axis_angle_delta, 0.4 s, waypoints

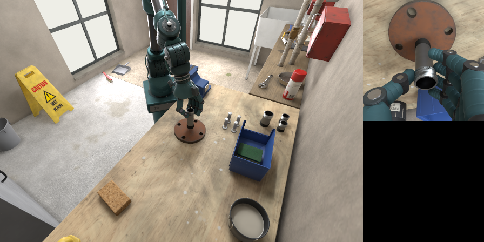R 494 64 124, 23 15 -96, -46 89 2, 24, tips 0 -21 144, 35 14 145, 12 22 147, -12 20 147, -35 15 145. Camera 1040 -107 650, -68 17 -71, 25 97 -1

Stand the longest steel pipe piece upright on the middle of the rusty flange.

position: -0.1 -0.3 -1.7; rotation: 0.10 0.99 0.00 2.7; gripper: 0.9; thumb: 0.0 1.0 -0.3; index: 0.0 0.0 0.0; middle: 0.0 -1.2 -0.3; ring: 0.0 -0.7 -0.2; little: 0.0 0.0 0.0
